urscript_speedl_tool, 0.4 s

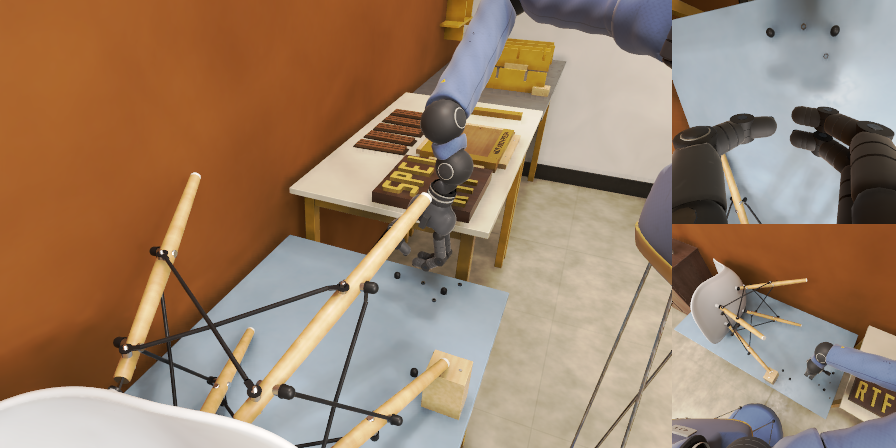R 177 713 1034, -25 96 14, 81 29 -51, 15, tips 0 -20 158, 15 17 160, -15 18 160. Base. Camera 889, 0 51 86, 100 0 0

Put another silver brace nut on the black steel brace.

speedl(in_tool([0.144, 0.119, 0.143, -0.58, 0.03, 0.09]), a=5)
rq_move(230)
set_thumb([0.000, 0.000, 0.000])
set_index([0.000, 0.000, 0.000])
set_middle([0.000, 0.000, 0.000])
set_base([0.000, 0.000, 0.000])
